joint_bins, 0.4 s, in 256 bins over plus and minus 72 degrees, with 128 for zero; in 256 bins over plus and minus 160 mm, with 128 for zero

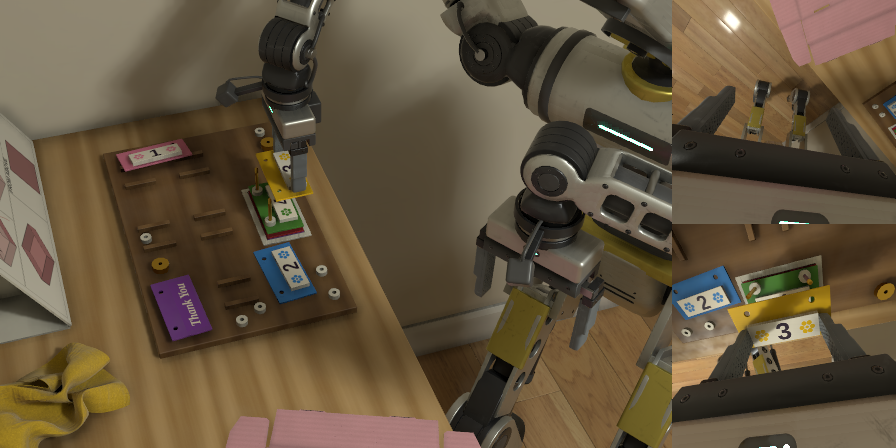R joints 18 130 -44 129 -68 53 41, 240 -440 105, 0 0 -100, -53 -85 0, 79. L joints 112 22 -85 95 -68 101 -105, 401 49 268, 0 0 -100, 0 -100 0, 110. Torso joints 352. Base. Camera 1176 400 1159, -57 -46 -68, -63 77 1

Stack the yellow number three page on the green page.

127 127 129 126 128 128 128 173 128 128 128 128 128 128 128 255 128 128 128 128
